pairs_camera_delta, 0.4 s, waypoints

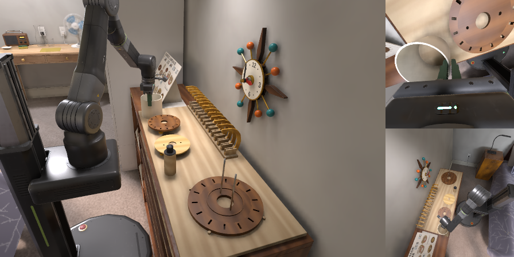R -235 -138 1320, -4 87 50, 2 50 -87, 8. Base. Camera 655, 4 -87 -49

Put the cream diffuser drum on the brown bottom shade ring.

position x=+0 y=+0 z=-1 rotation rx=-0.3 ry=+0.1 rz=-0.1 grip=-7 | base forward=+0 left=+0 turn_left=+0.0
